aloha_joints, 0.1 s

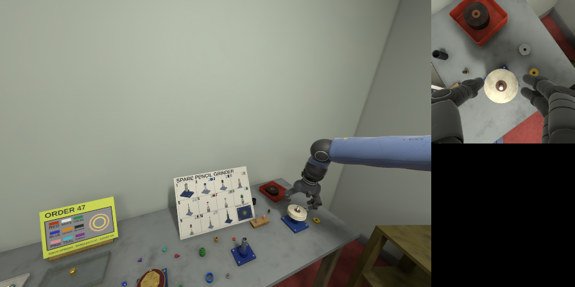R joints 112 37 -120 103 -63 -2 -116, 863 -215 138, 30 1 -95, 0 -100 -1, 77, tips 0 -50 176, 15 49 178, -15 49 177. Torso joints 645. Base. Camera 146 22 701, 89 28 -35, 30 -95 0
[1.961, 0.640, -2.089, 1.793, -1.093, -0.039, -2.016, 0.50, 0.000, -0.050, 0.176, 0.015, 0.049, 0.178, -0.015, 0.049, 0.177, 0.645, 0.000, 0.000, 0.000]

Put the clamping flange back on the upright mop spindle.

[1.965, 0.598, -2.092, 1.643, -1.147, 0.087, -2.045, 0.37, 0.000, -0.040, 0.164, 0.015, 0.037, 0.163, -0.015, 0.037, 0.163, 0.644, 0.000, 0.000, 0.000]
